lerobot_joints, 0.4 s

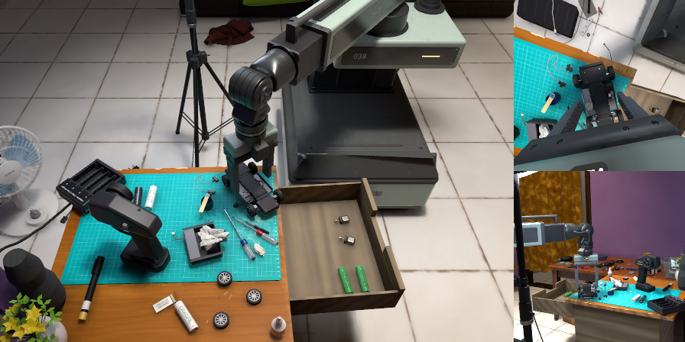R joints 38 69 0 -90 108, 515 -363 462, 0 0 -100, -56 83 0, 78. Torso joints 218. Camera 1148 -354 1176, -68 0 -74, 0 100 0
{"j1.pos": 38.0, "j2.pos": 68.9, "j3.pos": -0.1, "j4.pos": -89.8, "j5.pos": 108.2, "grip.pos": 71, "t1.pos": 218.0}

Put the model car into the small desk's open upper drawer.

{"j1.pos": 38.0, "j2.pos": 68.9, "j3.pos": -0.1, "j4.pos": -89.8, "j5.pos": 108.2, "grip.pos": 83, "t1.pos": 216.4}
